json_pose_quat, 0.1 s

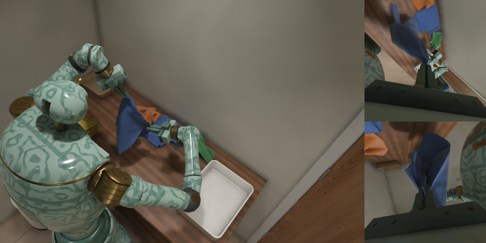R 434 -71 253, -28 91 -30, -96 -29 -1, 4. L 370 14 462, 31 -39 -87, 71 -51 48, 3. Base. Camera -179 -615 1249, 57 34 -75, 61 -78 10
{"right": {"position": [0.434, -0.071, 0.253], "rotation": [0.356, -0.650, 0.475, 0.475], "gripper": 0.004}, "left": {"position": [0.370, 0.014, 0.462], "rotation": [0.253, 0.866, 0.428, 0.053], "gripper": 0.003}, "base": [0.000, 0.000, 0.000]}

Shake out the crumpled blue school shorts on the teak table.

{"right": {"position": [0.437, -0.074, 0.257], "rotation": [0.343, -0.662, 0.476, 0.466], "gripper": 0.006}, "left": {"position": [0.367, 0.011, 0.460], "rotation": [0.252, 0.850, 0.461, 0.035], "gripper": 0.000}}
